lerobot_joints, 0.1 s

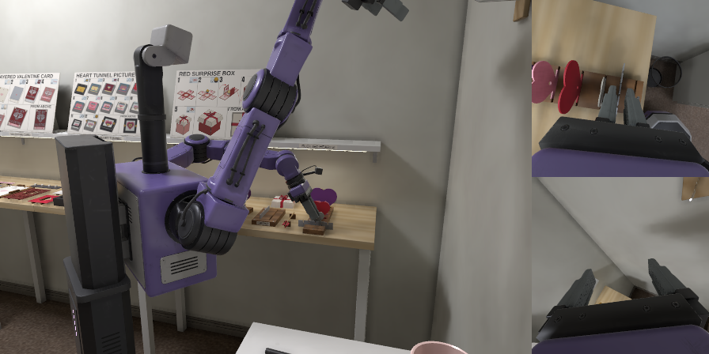R joints 156 14 72 25 68 104 -1, 547 -277 673, 89 -11 -44, -25 -93 -27, 94. L joints 105 30 72 86 87 60 -14, 616 40 55, 32 -39 -87, -78 -63 0, 18. Torso joints 561. Base. Camera -241 -913 496, 55 80 -23, 83 -56 0
{"right_j1.pos": 156.2, "right_j2.pos": 13.7, "right_j3.pos": 72.2, "right_j4.pos": 25.5, "right_j5.pos": 67.7, "right_j6.pos": 104.1, "right_j7.pos": -0.9, "right_grip.pos": 100, "left_j1.pos": 105.5, "left_j2.pos": 30.4, "left_j3.pos": 72.4, "left_j4.pos": 86.4, "left_j5.pos": 86.6, "left_j6.pos": 60.1, "left_j7.pos": -13.9, "left_grip.pos": 19, "t1.pos": 561.1, "forward.pos": 0.0, "left.pos": 0.0, "turn_left.pos": 0.0}

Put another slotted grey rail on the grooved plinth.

{"right_j1.pos": 156.2, "right_j2.pos": 13.7, "right_j3.pos": 72.2, "right_j4.pos": 25.4, "right_j5.pos": 67.7, "right_j6.pos": 104.1, "right_j7.pos": -0.9, "right_grip.pos": 100, "left_j1.pos": 105.2, "left_j2.pos": 30.2, "left_j3.pos": 72.3, "left_j4.pos": 86.1, "left_j5.pos": 86.5, "left_j6.pos": 59.8, "left_j7.pos": -13.7, "left_grip.pos": 19, "t1.pos": 561.0, "forward.pos": 0.0, "left.pos": 0.0, "turn_left.pos": 0.0}
